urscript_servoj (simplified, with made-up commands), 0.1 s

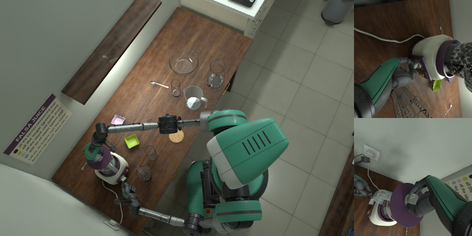R joints 76 7 -23 42 44 -79 -29, 687 -117 349, 1 0 -100, 75 66 1, 26, tips 15 22 124, 22 59 124, 5 67 124, -10 43 56, -22 42 51. L joints 37 6 -30 55 63 -56 71, 572 -37 99, -8 -97 -23, -57 -15 81, 0, tips 33 -78 94, 29 -110 122, 5 -40 64, -10 -38 59, -22 -37 55. Torso joints 339. Base. Camera 237 266 1794, 1 -37 -93, -100 6 -4
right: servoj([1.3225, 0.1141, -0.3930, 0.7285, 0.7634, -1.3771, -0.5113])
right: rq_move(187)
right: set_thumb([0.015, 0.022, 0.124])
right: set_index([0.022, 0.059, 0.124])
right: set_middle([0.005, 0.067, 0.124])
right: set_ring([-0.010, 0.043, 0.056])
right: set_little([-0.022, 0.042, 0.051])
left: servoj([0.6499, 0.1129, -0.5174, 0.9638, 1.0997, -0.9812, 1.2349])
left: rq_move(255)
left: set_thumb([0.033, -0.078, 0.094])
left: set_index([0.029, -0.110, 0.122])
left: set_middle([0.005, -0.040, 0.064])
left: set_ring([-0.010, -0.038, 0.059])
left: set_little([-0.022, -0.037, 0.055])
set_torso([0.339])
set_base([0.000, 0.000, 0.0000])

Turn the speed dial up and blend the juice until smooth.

right: servoj([1.3223, 0.1048, -0.3942, 0.6704, 0.7635, -1.3509, -0.5345])
right: rq_move(226)
right: set_thumb([0.019, 0.060, 0.110])
right: set_index([0.020, 0.042, 0.118])
right: set_middle([0.005, 0.049, 0.118])
right: set_ring([-0.010, 0.044, 0.055])
left: servoj([0.6693, 0.1035, -0.5188, 0.9441, 1.0962, -0.9843, 1.2406])
left: set_thumb([0.033, -0.078, 0.095])
set_base([0.000, 0.000, 0.0002])
